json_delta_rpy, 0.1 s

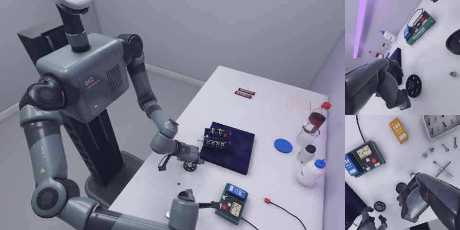R 562 -119 103, -39 82 -42, 17 -38 -91, 0, tips 24 43 81, 23 47 124, 6 44 75, -13 40 67. L 495 51 35, -5 34 -94, -91 -40 -10, 21, tips 17 -20 108, 26 -72 109, 6 -44 75, -13 -40 67. Camera 672 -424 832, -35 61 -71, 87 50 0

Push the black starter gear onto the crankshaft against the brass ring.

{"left": {"position": {"x": -0.3, "y": -0.2, "z": -5.7}}}
